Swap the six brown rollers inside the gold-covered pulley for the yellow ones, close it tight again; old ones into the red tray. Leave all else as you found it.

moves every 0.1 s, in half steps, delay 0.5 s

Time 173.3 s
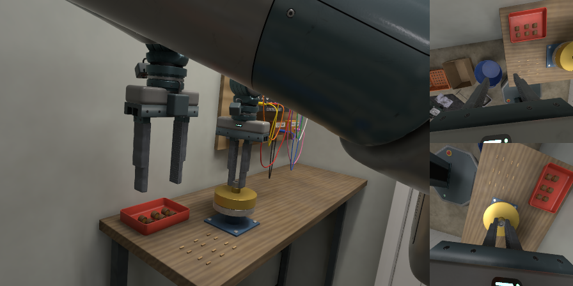C510 R519559437500600500416500554020e582446473 L477544381500600500564500576070e456467299

R502494501
R502478501
R503460500
R504438498500500500500
R507422495
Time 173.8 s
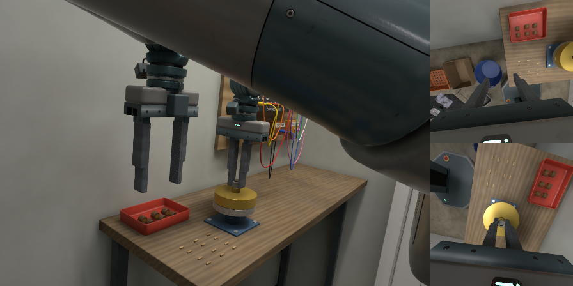C510 R519559437500600500417500556020e582446473 L477544381500600500564500576070e456467299

R515406489500494500500
R527396478500488500529
R542396467500478500500
R551406460500470500500
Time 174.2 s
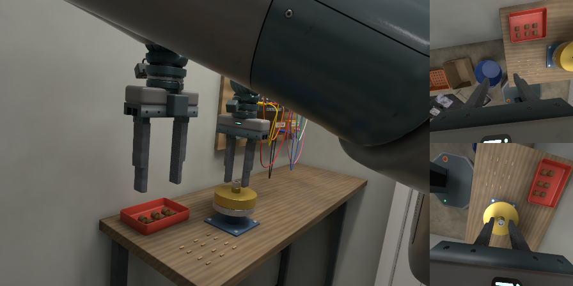C510 R519556438500600500418500558041e584443472 L477544381500600500564500576070e456467299

R547426461500472500500
R538448469498478499500
R524470481
R514484491
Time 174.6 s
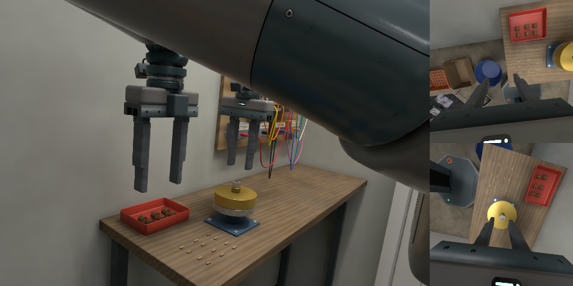C510 R521541436499600500416499555059e591437471 L477544381500600500564500576070e456467299

hold
hold
hold
hold
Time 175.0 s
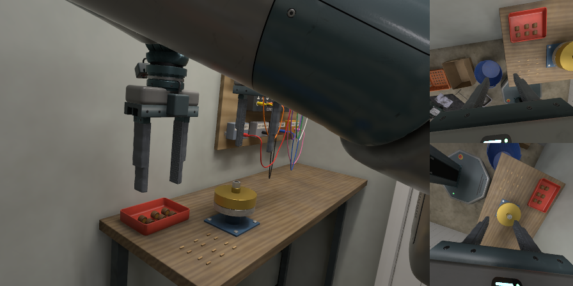C510 R528530430499600500409499542070e597432470 L478544381500600500564500576070e456467299

hold
hold
hold
hold
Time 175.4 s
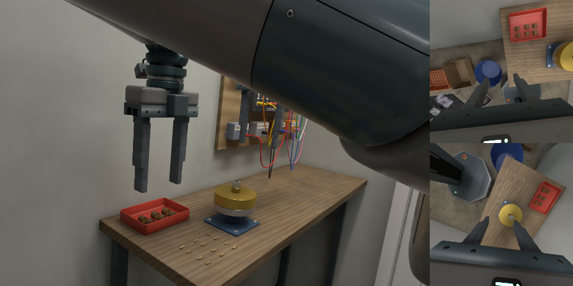C510 R529529429500600500409500541070e598432470 L477544381500600500564500576070e456467299

hold
hold
hold
hold
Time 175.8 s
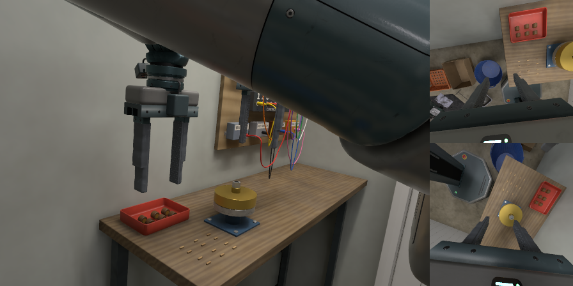C510 R529529429500600500409500541070e598432470 L477544381500600500564500576070e456467299

hold
hold
hold
hold
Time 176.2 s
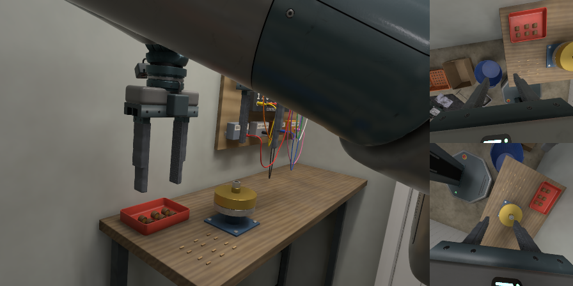C510 R529529429500600500409500541070e598432470 L477544381500600500564500576070e456467299

done
